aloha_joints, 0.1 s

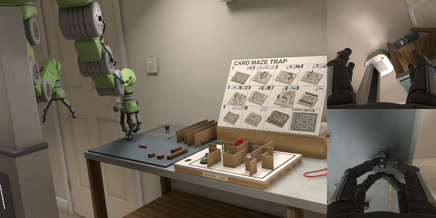R joints -37 37 8 48 142 115 90, 521 139 52, -1 0 -100, 2 100 0, 12, tips 18 -13 146, 18 15 146, -18 4 146, -18 -6 146. L joints 46 -25 72 65 121 147 -139, 341 468 137, 0 0 -100, 83 -55 0, 126, tips 18 74 147, 18 -74 147, -18 -74 147, -18 74 147. Torso joints 781. Base. Camera -624 -1189 462, 71 68 -18, 68 -73 -10
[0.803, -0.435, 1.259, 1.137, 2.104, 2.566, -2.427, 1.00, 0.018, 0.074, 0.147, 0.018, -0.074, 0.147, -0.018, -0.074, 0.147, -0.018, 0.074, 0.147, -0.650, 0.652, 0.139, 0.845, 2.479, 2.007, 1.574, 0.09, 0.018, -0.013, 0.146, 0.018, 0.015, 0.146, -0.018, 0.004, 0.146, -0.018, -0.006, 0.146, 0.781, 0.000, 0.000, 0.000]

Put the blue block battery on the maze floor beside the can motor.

[0.803, -0.435, 1.259, 1.137, 2.104, 2.566, -2.427, 1.00, 0.018, 0.074, 0.147, 0.018, -0.074, 0.147, -0.018, -0.074, 0.147, -0.018, 0.074, 0.147, -0.650, 0.637, 0.163, 0.863, 2.458, 2.047, 1.552, 0.00, 0.018, 0.005, 0.137, 0.018, -0.011, 0.134, -0.018, -0.021, 0.131, -0.018, 0.017, 0.131, 0.781, 0.000, 0.000, 0.000]
